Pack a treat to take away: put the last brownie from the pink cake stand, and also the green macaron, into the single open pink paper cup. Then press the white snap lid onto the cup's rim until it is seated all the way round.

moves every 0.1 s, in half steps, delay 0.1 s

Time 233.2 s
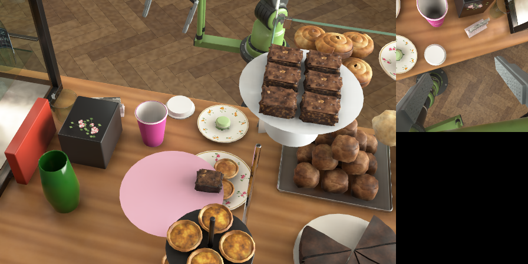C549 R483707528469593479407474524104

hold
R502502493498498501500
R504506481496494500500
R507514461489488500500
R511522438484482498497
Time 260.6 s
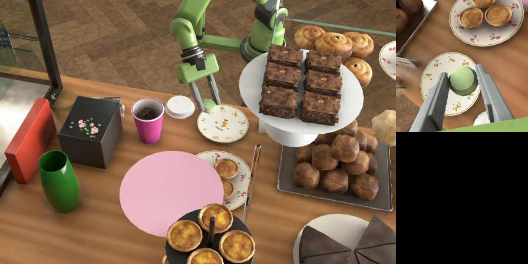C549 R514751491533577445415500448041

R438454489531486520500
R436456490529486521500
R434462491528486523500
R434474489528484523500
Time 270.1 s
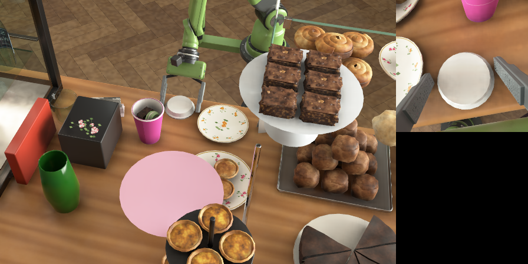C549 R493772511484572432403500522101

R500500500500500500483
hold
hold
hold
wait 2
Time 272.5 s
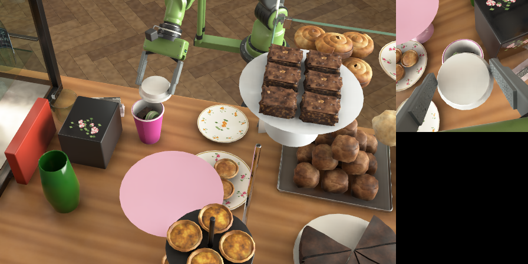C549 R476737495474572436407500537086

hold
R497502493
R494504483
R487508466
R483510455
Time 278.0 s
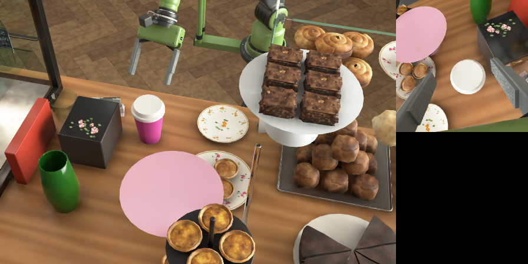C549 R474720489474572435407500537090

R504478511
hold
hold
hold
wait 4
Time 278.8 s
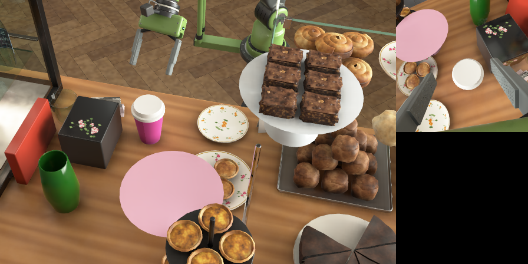C549 R475716491474572435407500537090

hold
hold
hold
hold
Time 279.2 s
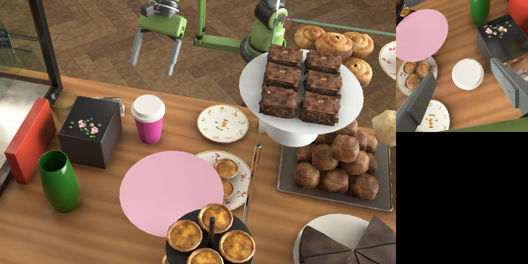C549 R475716491474572435407500537090

hold
hold
hold
hold
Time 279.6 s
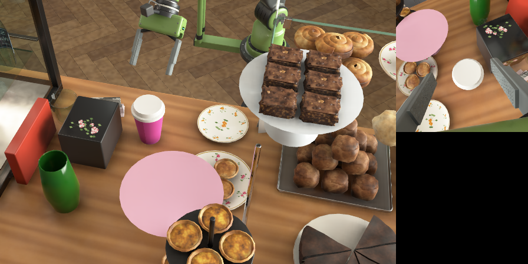C549 R475716491474572435407500537090

done
